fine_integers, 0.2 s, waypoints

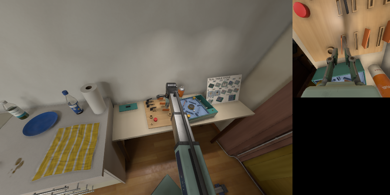R 560 545 86, 0 -1 -100, 68 73 -1, 20. Base. Camera 10 230 789, 48 53 -70, 74 -67 0
56042,54500,8557,11441,29246,-117,2000,0,0,0

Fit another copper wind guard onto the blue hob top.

56041,54500,6907,11432,29215,10,2000,-17,9,-1
